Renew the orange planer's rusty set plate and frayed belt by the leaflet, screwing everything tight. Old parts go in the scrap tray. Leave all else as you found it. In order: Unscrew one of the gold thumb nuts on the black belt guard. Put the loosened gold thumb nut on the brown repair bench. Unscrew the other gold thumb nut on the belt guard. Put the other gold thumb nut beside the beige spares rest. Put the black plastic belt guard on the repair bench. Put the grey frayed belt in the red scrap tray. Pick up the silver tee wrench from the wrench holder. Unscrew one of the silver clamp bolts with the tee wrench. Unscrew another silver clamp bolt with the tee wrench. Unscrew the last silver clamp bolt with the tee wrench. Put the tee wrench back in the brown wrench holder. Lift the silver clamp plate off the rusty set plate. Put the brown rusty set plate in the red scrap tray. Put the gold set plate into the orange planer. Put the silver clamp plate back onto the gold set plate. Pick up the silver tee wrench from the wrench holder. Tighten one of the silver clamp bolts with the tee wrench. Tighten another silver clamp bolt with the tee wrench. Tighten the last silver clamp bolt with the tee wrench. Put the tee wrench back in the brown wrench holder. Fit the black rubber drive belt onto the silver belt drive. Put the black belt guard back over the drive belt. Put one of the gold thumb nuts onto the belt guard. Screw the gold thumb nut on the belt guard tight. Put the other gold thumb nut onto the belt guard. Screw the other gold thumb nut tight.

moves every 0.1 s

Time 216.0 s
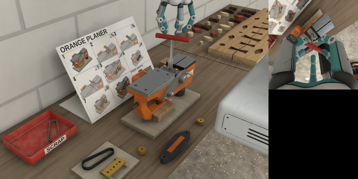C533 R533594495500600500572500431055t500465647i533489647m521529647r479529646l466489647e575473423

R501525499
R500523500500491500500
R499512501500473500500
R498502500501458500500
R497498499501449500500
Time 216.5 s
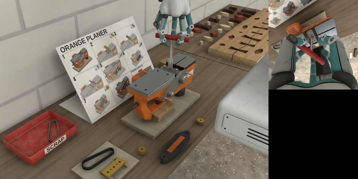C533 R532603495500600500587500451055t500465647i533489647m521529647r479529646l466489647e572475427

R497498498500446500500
R497499498500445500500
R497500498500445501500
R498499497500445500500
R499499496500445500500
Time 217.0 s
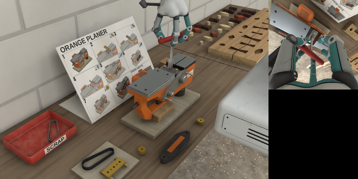C533 R530603494500600500583500556055t500465647i533489647m521529647r479529646l466489647e571475427

R499499495500446500500
R500499496500447500500
R501499496500447500500
R502499496500447500500
R503499496500448500500
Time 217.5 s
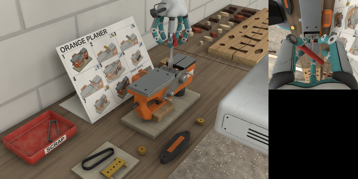C533 R530603492500600500499500600055t500465647i533489647m521529647r479529646l466489647e572475426

R503499496500448500500
R504499496500447500500
R504499497500447500500
R505499498500448500500
R505500499500448500500
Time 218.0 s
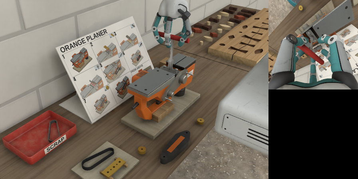C533 R531603490500600500417500556055t500465647i533489647m521529647r479529646l466489647e573474424

R505500500500447500500
R505499500500447500500
R505499501500447500500
R505499502500448500500
R504499502500448500500
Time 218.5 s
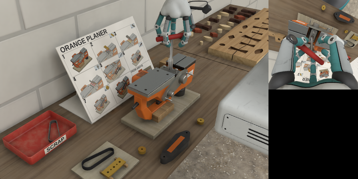C533 R533603491500600500407500463055t500465647i533489647m521529647r479529646l466489647e573474425

R503499502501447500500
R503499503501447500500
R502499503500447500500
R501499504500447500500
R501499504500449500500
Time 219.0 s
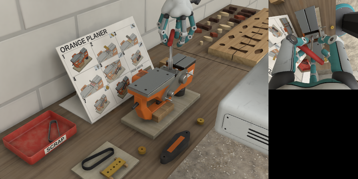C533 R534603493500600500480500402055t500465647i533489647m521529647r479529646l466489647e573474426

R500499503500451500500
R500499502500460500500
R500499500500478501500
hold
hold
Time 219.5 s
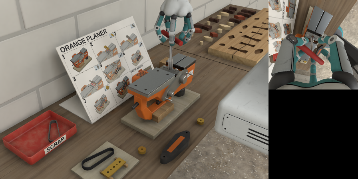C533 R533603494500600500535500406055t500465647i533489647m521529647r479529646l466489647e573475426

R502481500
R501465500500502500500
R501470499500511500500
R501487499500523500500
R500496500500537500500
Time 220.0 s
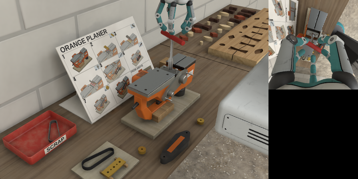C533 R534592494499600500524500403055t500465647i533489647m521529647r479529646l466489647e576472421

R499499500500547500500
R499500499500552500500
R500500498499553500500
R500499498499553500500
R500499499500554500500
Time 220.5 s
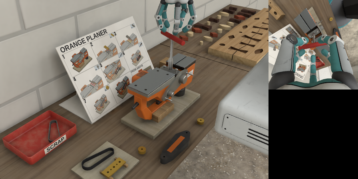C533 R533592493500600500432500427055t500465647i533489647m521529647r479529646l466489647e576472421

R500499499500554500500
R500499499500553500500
R500499499500553500500
R500499498500553500500
R500499498499553500500
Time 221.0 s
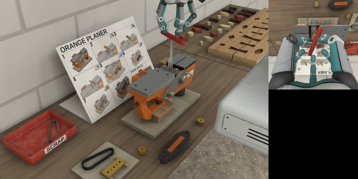C533 R532592493500600500401500517055t500465647i533489647m521529647r479529646l466489647e576472421

R500499499499554500500
R500500499500554500500
R500500499500553500500
R500499498500553500500
R500499499500554500500
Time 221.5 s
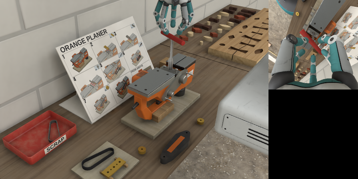C533 R531592493500600500460500592055t500465647i533489647m521529647r479529646l466489647e575472421

R500499499500554500500
R500499499500553500500
R500499498500553500500
R500499498500553500500
R500499499500554500500
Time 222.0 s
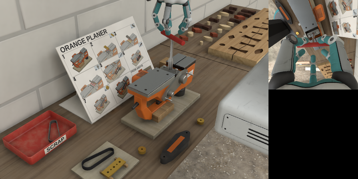C533 R531592492500600499554500584055t500465647i533489647m521529647r479529646l466489647e575472421

R500499499501554500500
R500499499501553500500
R501499499500553501500
R501499499500553501500
R500499498500553500500
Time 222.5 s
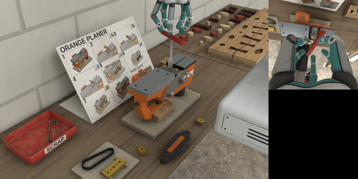C533 R530592492500600500600500500055t500465647i533489647m521529647r479529646l466489647e575472420

R500499498500553500500
R500499499500554500500
R500503499500544500500
R500510499500523500500
R501518499
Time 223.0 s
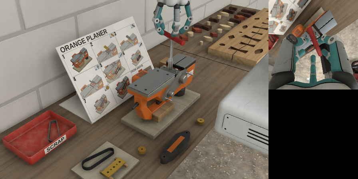C533 R530594491500600500570500429055t500465647i533489647m521529647r479529646l466489647e574472421

R501525500
R502523499500491500500
R503512498500473500500
R504502497500458500500
R504498496500450501500
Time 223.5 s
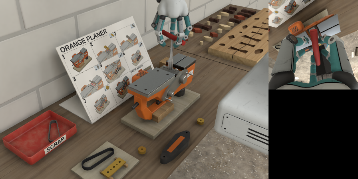C533 R530603491500600500586500449055t500465647i533489647m521529647r479529646l466489647e572474425

R504499497500448501500
R505499499500447500500
R505499500500447500500
R505499500500447500500
R506499500500447500500
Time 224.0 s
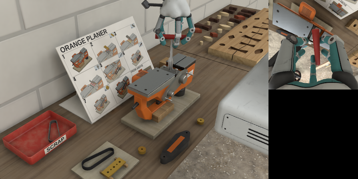C533 R532602490500600500586500550055t500465647i534489647m521529647r479529646l466489647e573474424

R505499501500447501500
R504499502500447501500
R503499503501446500500
R503499503501446500500
R503499503500447500500
